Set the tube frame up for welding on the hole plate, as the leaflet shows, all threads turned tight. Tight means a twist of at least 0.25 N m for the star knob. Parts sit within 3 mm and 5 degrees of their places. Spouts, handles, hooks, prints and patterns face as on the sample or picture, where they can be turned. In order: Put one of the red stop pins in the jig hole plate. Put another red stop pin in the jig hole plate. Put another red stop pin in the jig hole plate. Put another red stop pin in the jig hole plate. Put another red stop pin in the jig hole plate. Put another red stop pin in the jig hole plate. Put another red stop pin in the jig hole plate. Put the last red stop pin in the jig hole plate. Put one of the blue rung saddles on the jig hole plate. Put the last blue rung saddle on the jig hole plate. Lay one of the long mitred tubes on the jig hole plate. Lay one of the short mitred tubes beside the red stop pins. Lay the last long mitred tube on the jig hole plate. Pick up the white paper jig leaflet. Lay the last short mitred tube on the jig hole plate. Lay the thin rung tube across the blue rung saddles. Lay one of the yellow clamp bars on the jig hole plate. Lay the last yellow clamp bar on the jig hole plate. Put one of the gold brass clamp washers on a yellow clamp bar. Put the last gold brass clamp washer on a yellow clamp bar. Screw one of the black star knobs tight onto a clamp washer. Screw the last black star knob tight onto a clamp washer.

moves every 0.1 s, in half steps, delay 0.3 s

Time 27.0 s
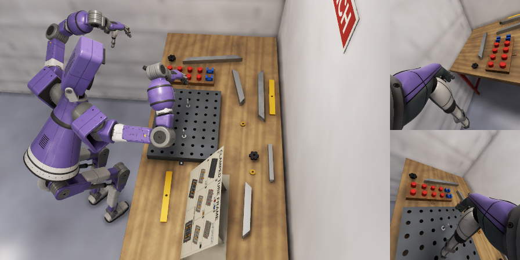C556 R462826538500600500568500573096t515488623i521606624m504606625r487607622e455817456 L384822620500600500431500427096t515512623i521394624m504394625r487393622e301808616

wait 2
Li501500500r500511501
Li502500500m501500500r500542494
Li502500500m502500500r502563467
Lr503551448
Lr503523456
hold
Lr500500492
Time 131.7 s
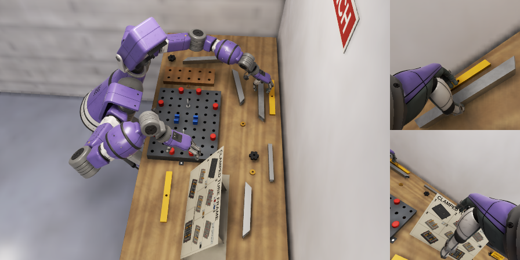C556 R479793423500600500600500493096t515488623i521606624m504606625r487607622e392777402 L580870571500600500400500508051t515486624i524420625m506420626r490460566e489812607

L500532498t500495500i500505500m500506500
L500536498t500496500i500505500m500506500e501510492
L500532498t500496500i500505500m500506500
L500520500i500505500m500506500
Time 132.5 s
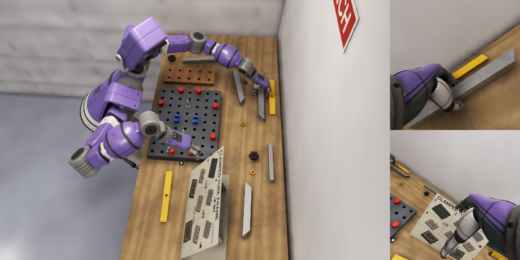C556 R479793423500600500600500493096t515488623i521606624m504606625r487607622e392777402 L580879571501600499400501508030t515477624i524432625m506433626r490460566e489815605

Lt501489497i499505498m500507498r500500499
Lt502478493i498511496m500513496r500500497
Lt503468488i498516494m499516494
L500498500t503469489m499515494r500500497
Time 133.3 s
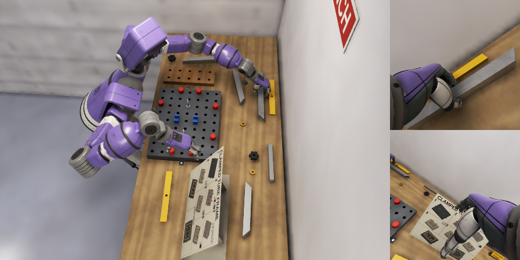C556 R479793423500600500600500493096t515488623i521606624m504606625r487607622e392777402 L580879571500600500400500508024t515474624i524435625m506435625r490460561e489815605

L470438478m500516493r500499497
L453432465
L436434452
L424438443r500499499e488476529
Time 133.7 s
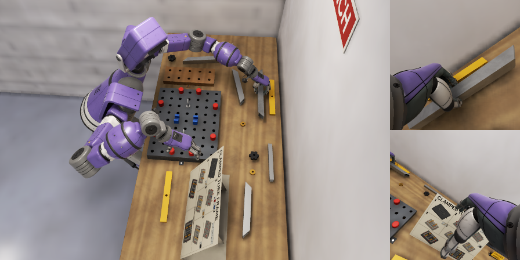C556 R480793423500600500600500493096t515488623i521606624m504606625r487607622e392777402 L577871569501600499400501508024t515473624i524434625m506434625r490459558e488812609

L413452436e490480523
L409458432e495486512
L407468433t503470489r499499499e498494504
L407470431e504496496
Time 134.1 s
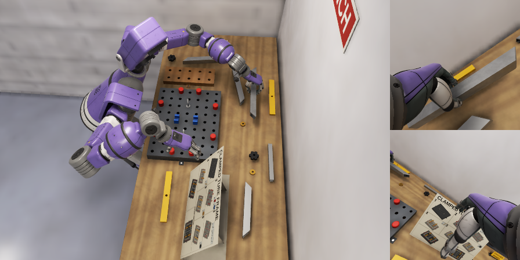C556 R480792423500600500600500493096t515488623i521606624m504606625r487607622e392777402 L562860558501600499400501508024t515473624i524434625m507434625r490458557e485808615

L407472433e509496487
L405472431e515498479
L407472433e520498470
L407474431e525498460
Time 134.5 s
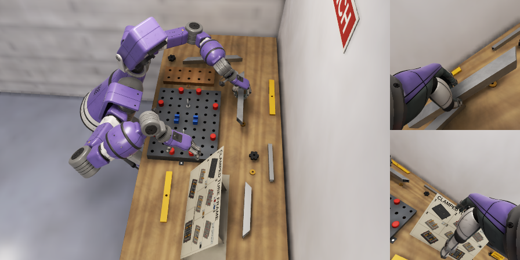C556 R480793423500600500600500493096t515488623i521606624m504606625r487607622e392777402 L541854543501600499400501508024t515473624i524434625m507434625r489457556e485807615

L411478432e527500452
L417486438e526506446
L419504440e524514442
L424522445e520524440
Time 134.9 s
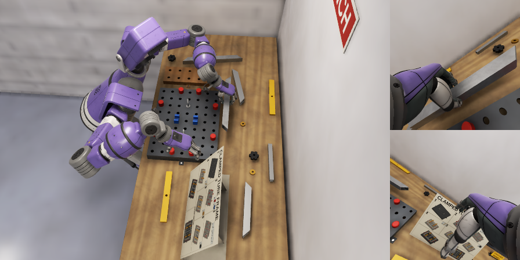C556 R480792423500600500600500493096t515488623i521606624m504606625r487607622e392777402 L522850529501600499400501508024t515473624i524435625m507434625r489457556e489807609

L439530456e512526449
L454532467e507526459
L473526482e502520476
L487520491e499514488
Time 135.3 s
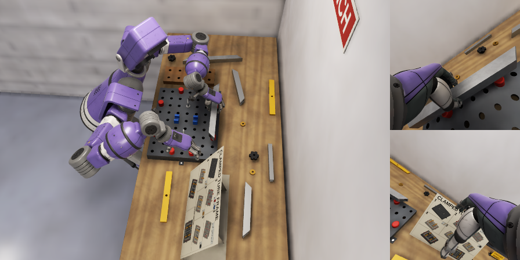C556 R480793423500600500600500493096t515488623i521606624m504606625r487607622e392777402 L508855519501600499400501508024t515473624i524435625m507434625r489457556e493812597

L498508498e500504496
Le500498498
hold
hold
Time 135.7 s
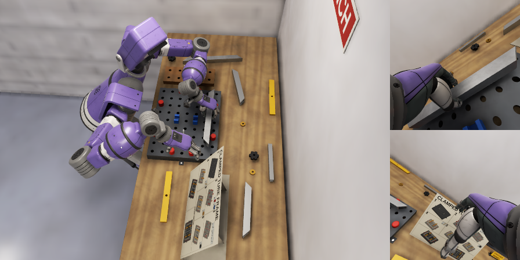C556 R480793423500600500600500493096t515488623i521606624m504606625r487607622e392777402 L506860517501600499400501508024t515474624i524435625m507434625r489457556e493815594

L498496500502500500500t504470489m499517493
L498496500504498500500
L496498498506498500500
L496502498
L498506498
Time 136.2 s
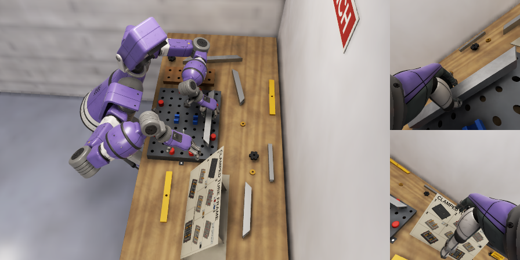C556 R480793423500600500600500493096t515488623i521606624m504606625r487607622e392777402 L506860517501600500400501508024t515474624i524435625m507434625r489457556e493815593

L500506500
L500506502
L498508502
L498508500
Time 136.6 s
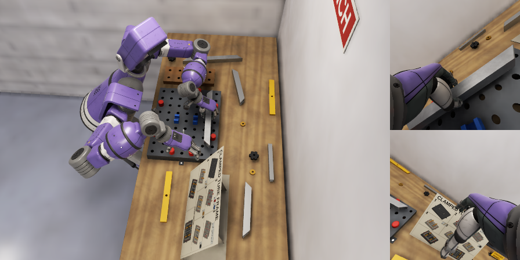C556 R480793423500600500600500493096t515488623i521606624m504606625r487607622e392777402 L505861517501600503400500507024t516474624i524435625m507435625r489457556e493816592

L500506500
L500506500
L500506500
L500506500
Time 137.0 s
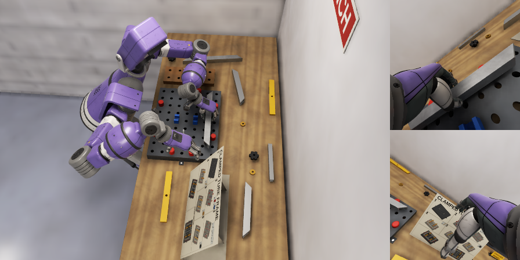C556 R480793423500600500600500493096t515488623i521606624m504606625r487607622e392777402 L505864517501600502400500507024t516474624i524435625m507435626r489457556e493818593

L500506498
L500508500
L498508500
L500506500
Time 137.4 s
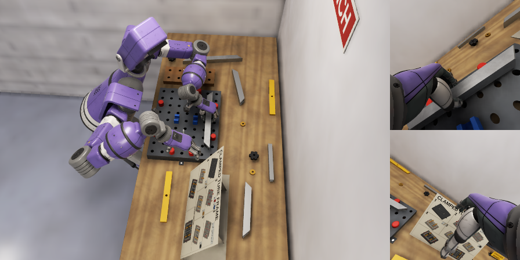C556 R480793423500600500600500493096t515488623i521606624m504606625r487607622e392777402 L505866517501600503400501507024t516474624i524435625m507435626r489457556e492819593

L500506500
L502500500
L504500500e502494500
Le502494500
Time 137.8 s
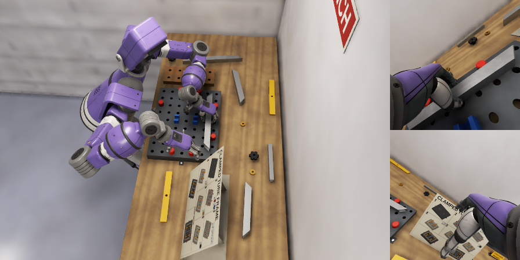C556 R479793423500600500600500493096t515488623i521606624m504606625r487607622e392777402 L505869517501600502400501507024t516474624i524435625m507435625r489457556e492820593

hold
hold
L502502500t501479493i499509497m499511495
L502500500t500495499i500502499m500503499
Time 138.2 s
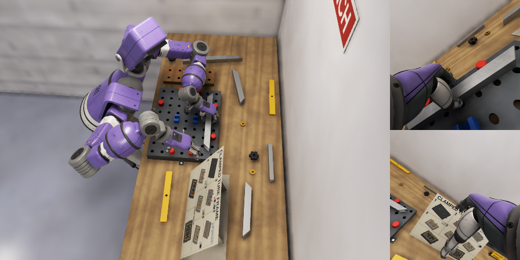C556 R479793423500600500600500493096t515488623i521606624m504606625r487607622e392777402 L506869517501600502400501507024t516474624i524435625m507435625r489457556e492819593

L500494500t500501500i500499500m500499500
L500484500t500501500i500498500m500498500
L500468502t500501500i500498500m500498500
L502454506t500501500i500497500m500498500
L514446523500498500500t500505500i500494500m500493500r500501502e506466522
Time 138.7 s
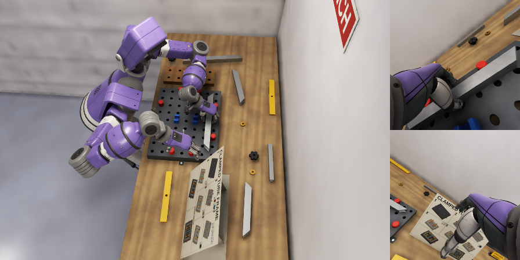C556 R480793423500600500600500493096t515488623i521606624m504606625r487607622e392777402 L506867517501600502400501507029t515477624i524434625m507434625r489457556e492819593

L527446542500496500500t500509500i500489500m500488500r501502506e499460542
L543452569500494500500i500490500m500489500r501502508e485460569
L552464584500492502500e472466584
L559480596498492500500r500501504e460470589
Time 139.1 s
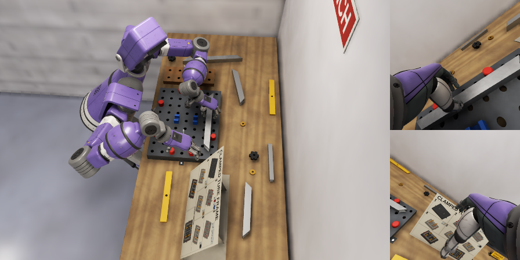C556 R479793423500600500600500493096t515488623i521606624m504606625r487607622e392777402 L510856523501600502400501505044t515484625i524425625m507424625r490459560e493813597

L561494598498492500500r500500503
L563508602500492500500
L563516600500492500500
L561522600498492500500
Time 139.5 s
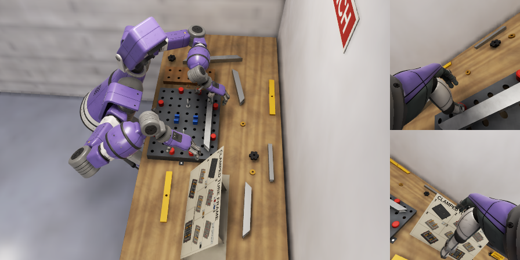C556 R479793423500600500600500493096t515488623i521606624m504606625r487607622e392777402 L520852540500600501400500500051t515487624i524421625m507420625r490460565e486807615

L561526600498492500500m499500500
L559528598500492500500e461492539
L559530594500492500500e468492530
L557534592500492498500
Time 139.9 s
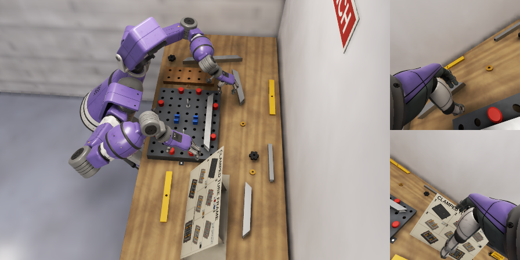C556 R479792423500600500600500493096t515488623i521606624m504606625r487607622e392777402 L535857563499600500400500494051t515487624i524421625m506420625r490459566e475806627

L552540584500492498500
L541540565500494498500
L530540548500496500500
L516534529
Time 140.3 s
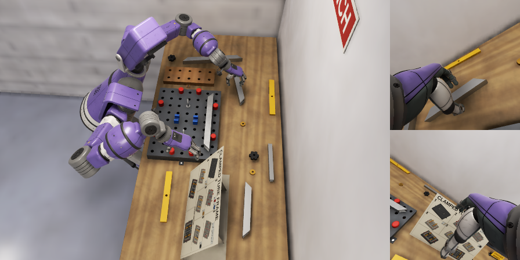C556 R479793423500600500600500493096t515488623i521606624m504606625r487607622e392777402 L545863579500600500401500489051t515487624i524421625m506420626r490459566e469806632

L507524514500498500500
L502512504
L502504500
hold
